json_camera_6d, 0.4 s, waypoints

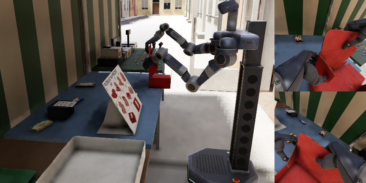R 106 -308 2027, 0 100 6, -100 1 -5, 0, tips 21 44 123, 16 55 125, 4 53 125, -13 49 122, -28 50 109. L 110 -202 1952, 24 38 89, 95 9 -29, 46, tips 14 -15 124, 21 -76 125, 4 -76 125, -13 -76 122, -27 -79 110. Base. Camera 1398, -1 -95 -31
{"right": {"position": [0.106, -0.308, 2.027], "rotation": [0.055, 0.056, -0.997, -0.998, 0.006, -0.055], "gripper": 0.000, "thumb": [0.021, 0.044, 0.123], "index": [0.016, 0.055, 0.125], "middle": [0.004, 0.053, 0.125], "ring": [-0.013, 0.049, 0.122], "little": [-0.028, 0.050, 0.109]}, "left": {"position": [0.110, -0.202, 1.952], "rotation": [0.192, -0.919, 0.344, 0.952, 0.090, -0.293], "gripper": 0.046, "thumb": [0.014, -0.015, 0.124], "index": [0.021, -0.076, 0.125], "middle": [0.004, -0.076, 0.125], "ring": [-0.013, -0.076, 0.122], "little": [-0.027, -0.079, 0.110]}, "base": [0.000, 0.000, 0.000]}

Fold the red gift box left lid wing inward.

{"right": {"position": [0.095, -0.299, 2.031], "rotation": [-0.009, 0.053, -0.999, -1.000, 0.006, 0.010], "gripper": 0.000, "thumb": [0.020, 0.073, 0.108], "index": [0.020, 0.035, 0.116], "middle": [0.005, 0.044, 0.121], "ring": [-0.012, 0.045, 0.119], "little": [-0.027, 0.050, 0.109]}, "left": {"position": [0.105, -0.203, 1.958], "rotation": [0.164, -0.929, 0.331, 0.957, 0.069, -0.281], "gripper": 0.041, "thumb": [0.016, -0.015, 0.125], "index": [0.021, -0.071, 0.125], "middle": [0.004, -0.071, 0.125], "ring": [-0.013, -0.071, 0.122], "little": [-0.027, -0.076, 0.110]}, "base": [0.001, 0.000, 0.000]}
